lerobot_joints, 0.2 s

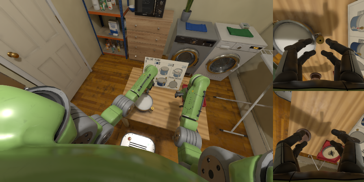R joints 6 -16 63 66 120 148 89, 479 -241 960, 0 0 -100, 91 41 0, 70, tips 18 -43 146, 18 43 147, -18 43 147, -18 -43 146. L joints -19 9 49 39 40 -119 -137, 551 34 900, 0 0 -100, 96 -29 0, 34, tips 19 26 146, 18 -24 147, -18 -15 144, -18 15 144. Torso joints 792. Base. Camera 99 16 1622, 49 13 -86, 26 -97 0
{"right_j1.pos": 6.1, "right_j2.pos": -15.6, "right_j3.pos": 62.8, "right_j4.pos": 65.5, "right_j5.pos": 119.9, "right_j6.pos": 147.9, "right_j7.pos": 89.4, "right_grip.pos": 55, "right_thumb_x.pos": 18.2, "right_thumb_y.pos": -42.8, "right_thumb_z.pos": 146.3, "right_index_x.pos": 18.4, "right_index_y.pos": 43.1, "right_index_z.pos": 146.6, "right_middle_x.pos": -18.4, "right_middle_y.pos": 42.7, "right_middle_z.pos": 146.7, "right_ring_x.pos": -18.4, "right_ring_y.pos": -42.8, "right_ring_z.pos": 146.3, "left_j1.pos": -19.1, "left_j2.pos": 8.8, "left_j3.pos": 49.3, "left_j4.pos": 38.6, "left_j5.pos": 40.3, "left_j6.pos": -118.7, "left_j7.pos": -137.3, "left_grip.pos": 27, "left_thumb_x.pos": 19.3, "left_thumb_y.pos": 26.0, "left_thumb_z.pos": 146.5, "left_index_x.pos": 18.4, "left_index_y.pos": -24.4, "left_index_z.pos": 146.7, "left_middle_x.pos": -18.4, "left_middle_y.pos": -14.9, "left_middle_z.pos": 143.8, "left_ring_x.pos": -18.4, "left_ring_y.pos": 15.2, "left_ring_z.pos": 143.8, "t1.pos": 791.6, "forward.pos": 0.0, "left.pos": 0.0, "turn_left.pos": 0.0}

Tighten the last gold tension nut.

{"right_j1.pos": 6.1, "right_j2.pos": -15.6, "right_j3.pos": 62.8, "right_j4.pos": 65.6, "right_j5.pos": 119.9, "right_j6.pos": 148.0, "right_j7.pos": 89.4, "right_grip.pos": 56, "right_thumb_x.pos": 18.2, "right_thumb_y.pos": -43.5, "right_thumb_z.pos": 146.3, "right_index_x.pos": 18.4, "right_index_y.pos": 43.6, "right_index_z.pos": 146.5, "right_middle_x.pos": -18.4, "right_middle_y.pos": 43.0, "right_middle_z.pos": 146.7, "right_ring_x.pos": -18.4, "right_ring_y.pos": -42.2, "right_ring_z.pos": 146.5, "left_j1.pos": -15.6, "left_j2.pos": 2.8, "left_j3.pos": 55.2, "left_j4.pos": 41.7, "left_j5.pos": 43.3, "left_j6.pos": -123.8, "left_j7.pos": -137.8, "left_grip.pos": 52, "left_thumb_x.pos": 18.3, "left_thumb_y.pos": 43.0, "left_thumb_z.pos": 146.5, "left_index_x.pos": 18.4, "left_index_y.pos": -42.4, "left_index_z.pos": 146.7, "left_middle_x.pos": -18.4, "left_middle_y.pos": -39.9, "left_middle_z.pos": 146.8, "left_ring_x.pos": -18.4, "left_ring_y.pos": 40.2, "left_ring_z.pos": 146.8, "t1.pos": 791.5, "forward.pos": -0.1, "left.pos": 0.1, "turn_left.pos": 0.0}
